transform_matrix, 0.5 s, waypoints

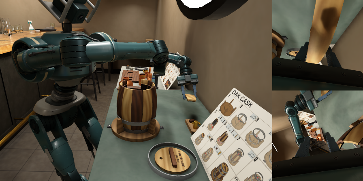R 461 165 307, -22 81 -54, 14 -52 -84, 46. L 574 328 130, 37 -44 -82, 90 40 19, 48. Base. Camera 784 -668 531, -45 82 -36, 87 50 4
right matrix: 0.965 0.141 -0.223 0.461 0.264 -0.518 0.814 0.165 -0.001 -0.844 -0.537 0.307; gripper: 0.046
left matrix: -0.241 0.897 0.371 0.574 0.807 0.398 -0.436 0.328 -0.539 0.194 -0.820 0.130; gripper: 0.048
base: 0.000 0.000 0.000

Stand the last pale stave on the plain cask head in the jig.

right matrix: 0.965 0.141 -0.223 0.461 0.264 -0.519 0.813 0.165 0.000 -0.843 -0.538 0.307
left matrix: -0.102 0.905 0.413 0.461 0.535 0.400 -0.744 0.285 -0.838 0.145 -0.525 0.198; gripper: 0.038
